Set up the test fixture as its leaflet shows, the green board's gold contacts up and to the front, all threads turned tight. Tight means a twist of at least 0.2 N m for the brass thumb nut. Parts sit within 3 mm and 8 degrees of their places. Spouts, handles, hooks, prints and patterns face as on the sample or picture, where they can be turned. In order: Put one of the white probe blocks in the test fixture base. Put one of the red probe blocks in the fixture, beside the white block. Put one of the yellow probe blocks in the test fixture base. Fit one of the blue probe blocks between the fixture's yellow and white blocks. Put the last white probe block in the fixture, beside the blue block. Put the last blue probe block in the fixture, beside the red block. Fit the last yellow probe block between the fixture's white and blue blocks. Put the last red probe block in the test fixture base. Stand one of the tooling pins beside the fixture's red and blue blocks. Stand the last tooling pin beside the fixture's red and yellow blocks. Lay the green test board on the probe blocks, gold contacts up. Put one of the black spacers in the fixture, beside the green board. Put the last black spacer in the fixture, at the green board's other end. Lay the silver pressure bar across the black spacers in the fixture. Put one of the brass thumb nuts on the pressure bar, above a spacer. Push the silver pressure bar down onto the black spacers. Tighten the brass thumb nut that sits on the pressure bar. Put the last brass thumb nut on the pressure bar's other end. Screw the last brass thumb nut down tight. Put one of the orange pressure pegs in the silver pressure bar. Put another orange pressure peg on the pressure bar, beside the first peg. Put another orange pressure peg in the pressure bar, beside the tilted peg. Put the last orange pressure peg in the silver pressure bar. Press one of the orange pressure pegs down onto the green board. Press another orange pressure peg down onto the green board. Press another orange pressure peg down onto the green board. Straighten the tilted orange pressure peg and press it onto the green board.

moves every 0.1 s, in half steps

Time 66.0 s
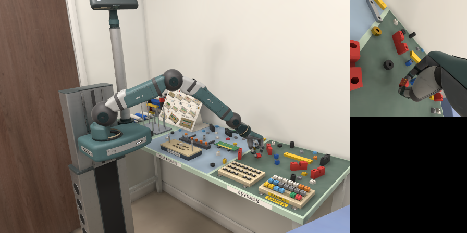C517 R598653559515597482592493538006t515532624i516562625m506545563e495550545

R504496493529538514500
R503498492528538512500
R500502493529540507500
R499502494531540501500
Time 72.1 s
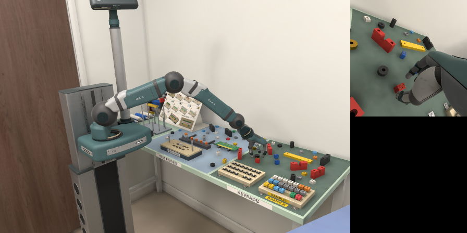C517 R597655558501600508600499500022t515521624i516572626m506544574e496552543

R500498507471460497500
R498500506471460497500
R498500506470460494500
R497502505471460493500
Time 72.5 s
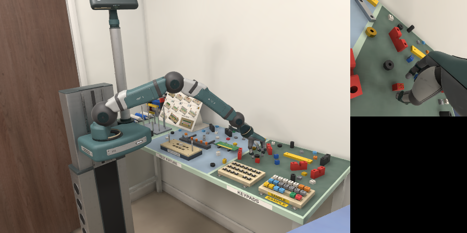C517 R597655559506599487595499530022t515521624i516572626m506544574e496552544

R497504505471460490500
R497506505470462487500
R494506506472462484500
R494508506472464481500
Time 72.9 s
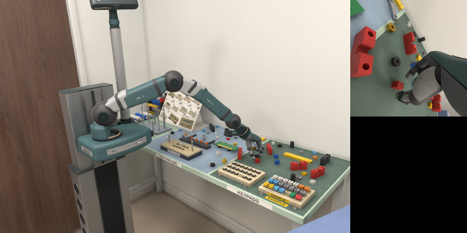C517 R597656559519594471585499553022t515521624i516572626m506544574e495551546

R492510504470464480500
R493514503471468478500
R494516501476474479500
R494514501481480482500
